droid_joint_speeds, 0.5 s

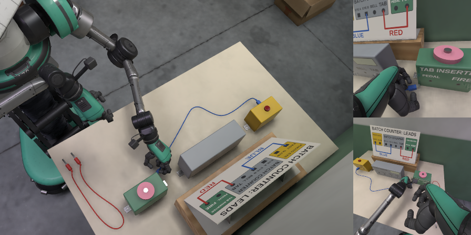R joints 124 22 -92 110 -93 73 -60, 425 108 286, -11 52 -85, 93 -25 -28, 13, tips 17 27 107, 18 67 108, 6 43 74, -10 40 66, -21 39 59. L joints 44 29 -40 88 28 -59 64, 639 120 19, 15 -44 -88, -95 -32 0, 13, tips 17 -27 106, 17 -67 107, 6 -43 74, -10 -40 66, -22 -39 59. Torso joints 242. Base. Camera 843 -117 1202, -23 35 -91, 73 68 8

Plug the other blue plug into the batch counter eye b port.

[0.00, 0.00, 0.00, 0.00, 0.00, 0.00, 0.00, 0.86, 0.000, 0.000, 0.000, 0.000, 0.000, 0.000, 0.000, 0.000, 0.000, 0.000, 0.000, 0.000, 0.000, 0.000, 0.000, 0.02, -0.02, -0.06, -0.18, 0.04, 0.16, -0.07, 0.87, 0.000, 0.000, 0.000, 0.000, 0.000, 0.000, 0.000, 0.000, 0.000, 0.000, 0.000, 0.000, 0.000, 0.000, 0.000, 0.001, 0.000, 0.000, 0.000]
